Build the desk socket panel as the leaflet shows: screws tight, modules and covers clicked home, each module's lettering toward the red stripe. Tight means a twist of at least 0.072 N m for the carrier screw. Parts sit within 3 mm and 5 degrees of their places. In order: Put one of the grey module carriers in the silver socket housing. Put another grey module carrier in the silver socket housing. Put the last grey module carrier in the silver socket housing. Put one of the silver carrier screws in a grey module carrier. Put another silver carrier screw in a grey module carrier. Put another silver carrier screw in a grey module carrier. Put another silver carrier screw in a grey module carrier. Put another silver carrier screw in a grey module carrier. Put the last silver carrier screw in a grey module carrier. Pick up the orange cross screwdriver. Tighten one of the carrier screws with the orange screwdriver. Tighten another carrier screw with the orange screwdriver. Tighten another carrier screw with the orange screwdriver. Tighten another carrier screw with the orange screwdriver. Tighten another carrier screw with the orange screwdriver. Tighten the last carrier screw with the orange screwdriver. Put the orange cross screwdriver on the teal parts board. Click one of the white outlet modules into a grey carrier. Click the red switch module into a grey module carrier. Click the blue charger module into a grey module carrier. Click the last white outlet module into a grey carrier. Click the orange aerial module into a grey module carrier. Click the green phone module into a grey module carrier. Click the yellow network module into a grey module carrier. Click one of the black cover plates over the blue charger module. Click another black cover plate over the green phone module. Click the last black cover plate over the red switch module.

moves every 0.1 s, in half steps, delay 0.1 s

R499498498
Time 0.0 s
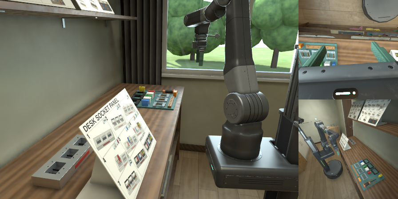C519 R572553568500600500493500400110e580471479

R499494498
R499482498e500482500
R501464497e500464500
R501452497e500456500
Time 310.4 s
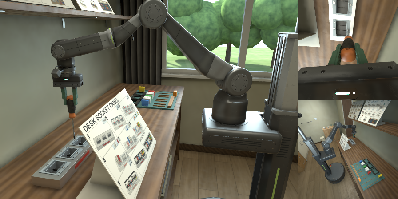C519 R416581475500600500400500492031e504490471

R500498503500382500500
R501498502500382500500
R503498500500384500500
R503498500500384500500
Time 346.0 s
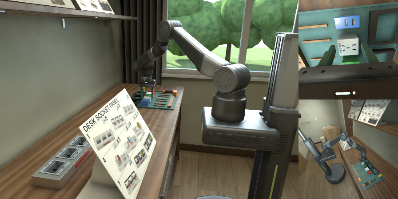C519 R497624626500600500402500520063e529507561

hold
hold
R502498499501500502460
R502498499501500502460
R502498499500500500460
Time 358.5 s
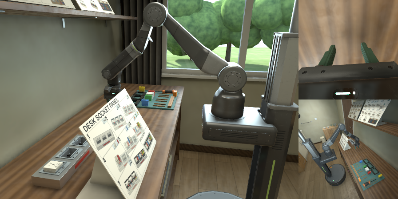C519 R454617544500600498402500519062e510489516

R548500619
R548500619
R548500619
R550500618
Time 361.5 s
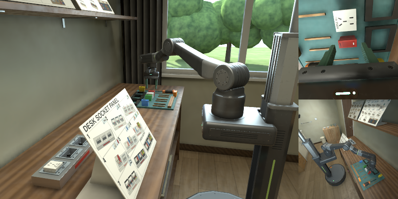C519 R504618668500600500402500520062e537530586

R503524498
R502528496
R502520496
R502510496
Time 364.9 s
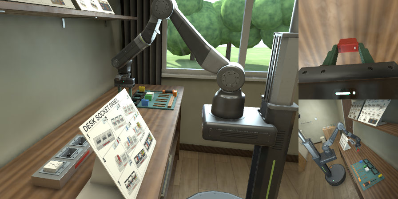C519 R464606559500600500402500520049e519481524

R455498376
R455498376
R455498376
R455498376
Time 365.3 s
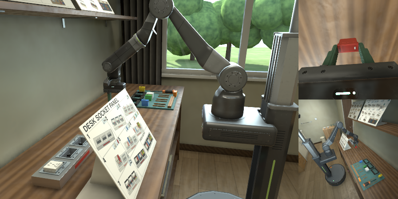C519 R453606531500600500402500520049e515481509

R455498376
R454498377
R455500378
R457500377
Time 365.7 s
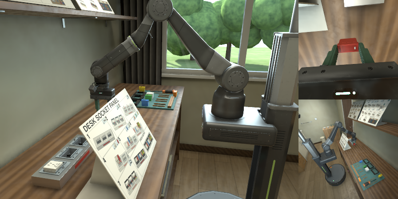C519 R443606504500600500402500520049e511484493

R455498376
R454498377
R455498378
R457498377
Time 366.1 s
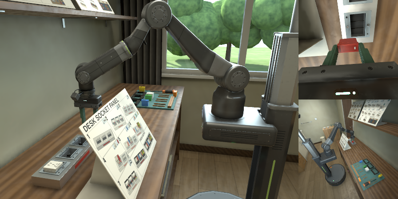C519 R433606476500600500402500520049e508491479

R457498377
R455498378
R455500378
R457504384
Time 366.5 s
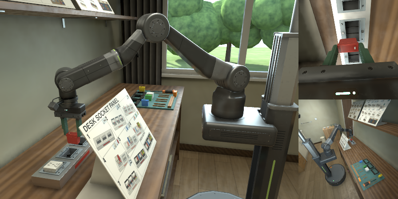C519 R422606449500600500402500520049e504502464

R468514409
R480522440
R491516472
R498504494
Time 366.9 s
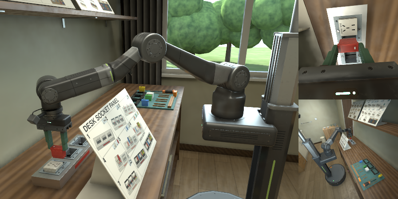C519 R416610431500600500402500520049e501519453

hold
hold
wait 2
R502498503
R504498505
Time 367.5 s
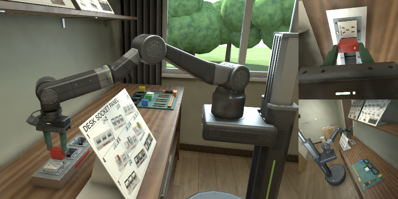C519 R416610430500600500402500520049e501520453

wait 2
R501496502
hold
R501504502
R501518504
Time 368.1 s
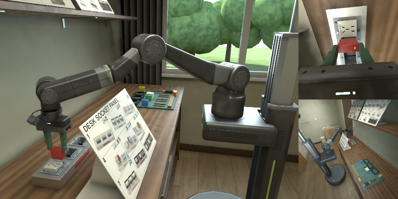C519 R416610431500600500402500520049e501520453

R501526504
R501528502
R502526499
R502524499
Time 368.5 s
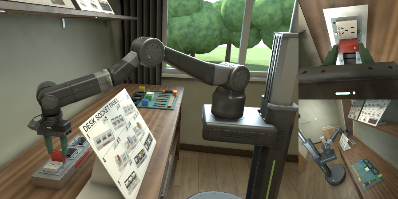C519 R415615431500600500402500520049e500523453

R501524502
R501528502
R502534503
hold
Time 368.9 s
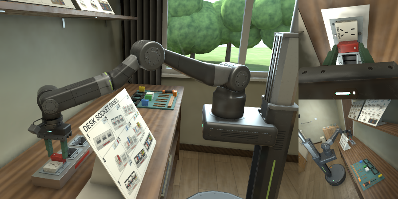C519 R415617431500600500402500520049e499526452

hold
R502520503
R502502503
R502486503
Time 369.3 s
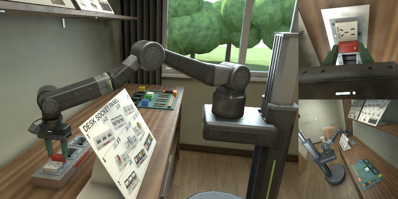C519 R415617431500600500402500520049e499526452

R502468503
R502454503
R504458502
R503476500
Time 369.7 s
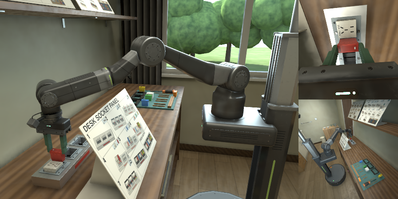C519 R415611431500600500402500520049e500522453

hold
hold
hold
R504510502
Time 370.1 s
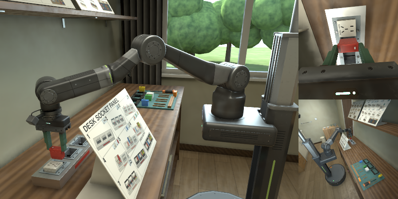C519 R415610431500600500402500520049e500520453

R504524502
R503530500
R502528499
R502524499
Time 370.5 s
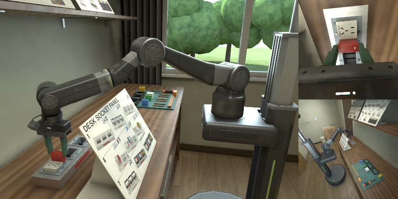C519 R415615431500600500402500520049e500522453

R503524500
R503528500
R504532502
R502534503
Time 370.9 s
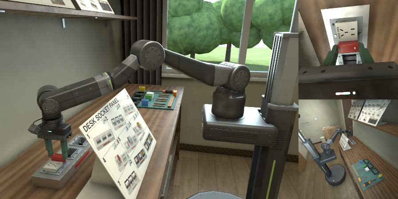C519 R415617431500600500402500520049e499525452

hold
hold
R502518503
R502502503
R502486503
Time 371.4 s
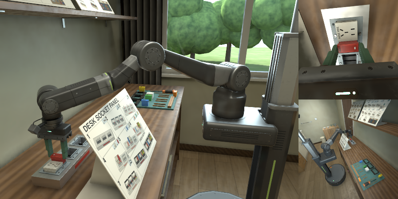C519 R415617431500600500402500520049e499526452

R502468503
R504454502
R504458502
R503476500
